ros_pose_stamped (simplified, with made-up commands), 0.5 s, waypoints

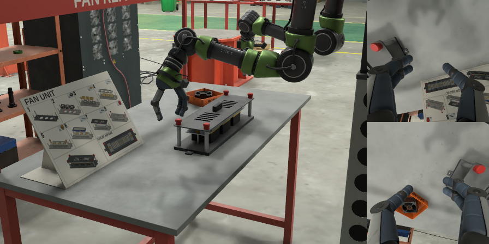R 470 -345 178, 0 0 -100, -42 91 0, 60, tips 0 -39 145, 12 38 146, -12 38 146. L 470 345 178, 0 0 -100, 42 91 0, 60, tips 0 39 146, 12 -38 146, -12 -38 146. Base. Camera -261 1616 647, 45 -83 -32, -88 -47 -1
right_pose: {position: {x: 0.4697, y: -0.3450, z: 0.1781}, orientation: {x: -0.216, y: 0.976, z: 0.000, w: 0.000}}
right_gripper: {position: 0.0600}
right_thumb: {thumb_x: 0.0000, thumb_y: -0.0392, thumb_z: 0.1452}
right_index: {index_x: 0.0115, index_y: 0.0378, index_z: 0.1464}
right_middle: {middle_x: -0.0115, middle_y: 0.0380, middle_z: 0.1464}
left_pose: {position: {x: 0.4701, y: 0.3451, z: 0.1781}, orientation: {x: 0.217, y: 0.976, z: -0.001, w: 0.003}}
left_gripper: {position: 0.0599}
left_thumb: {thumb_x: 0.0000, thumb_y: 0.0390, thumb_z: 0.1456}
left_index: {index_x: 0.0115, index_y: -0.0379, index_z: 0.1462}
left_middle: {middle_x: -0.0115, middle_y: -0.0380, middle_z: 0.1462}
base: {forward: 0.0000, left: 0.0000, turn_left: 0.000}

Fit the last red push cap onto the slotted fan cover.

finished: true
